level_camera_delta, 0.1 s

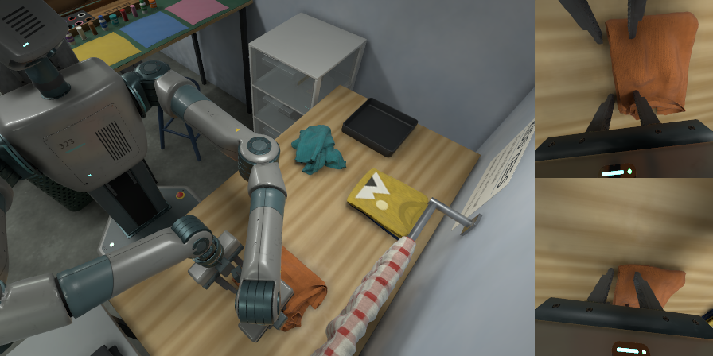R -79 807 226, 31 95 -8, 66 -16 74, 48. L 16 810 140, 13 99 9, 65 -15 74, 45. Base. Camera 1608, 0 82 57, 100 0 0

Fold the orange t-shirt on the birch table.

R501503499 L500505500500500500499
